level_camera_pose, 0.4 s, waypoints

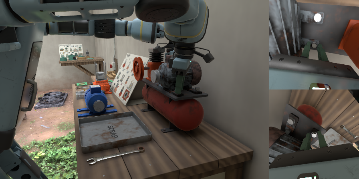R 160 187 691, -5 98 17, -41 14 -90, 25. L 182 185 881, 5 99 -16, -18 17 97, 25. Base. Camera 378, -1 26 97, 100 2 0
R540547423495598517459514410025 L546546470505599484482517597025 B500500500

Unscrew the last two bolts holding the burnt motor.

R540547423495598517459514410003 L546546470505599484482517597003
